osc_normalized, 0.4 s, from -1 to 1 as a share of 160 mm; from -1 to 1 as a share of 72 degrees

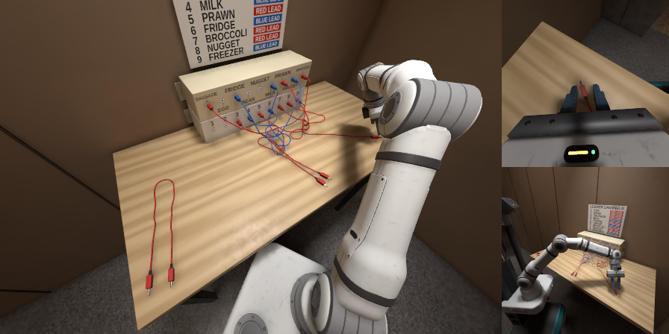R 710 -54 53, 6 -57 -82, -99 -10 -1, 29. Base. Head 26 52. Camera -8 183 491, 56 27 -78, 43 -90 0

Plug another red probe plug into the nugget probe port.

[0.009, 0.028, -0.169, -0.007, -0.001, 0.160, 0.48, 0.000, 0.000, 0.000, 0.000, 0.000]
